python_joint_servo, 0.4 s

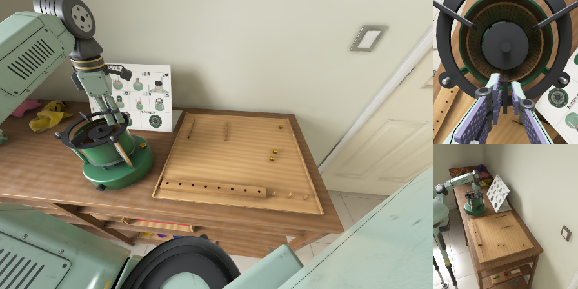R joints -53 112 72 87 72 110 54, 731 61 220, 2 7 -100, 100 -7 2, 15. Torso joints 606. Base. Head -28 46. Camera 227 -38 507, 61 -33 -72, -47 -88 0
arm.servo_j([-0.924, 1.957, 1.250, 1.523, 1.256, 1.917, 0.938])
arm.gripper.move(0.015)
torso.move(0.606)
base.move(0.000, 0.000, 0.000)
head.move(-0.488, 0.804)

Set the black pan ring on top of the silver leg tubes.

arm.servo_j([-0.909, 1.998, 1.224, 1.485, 1.224, 1.955, 0.939])
arm.gripper.move(0.016)
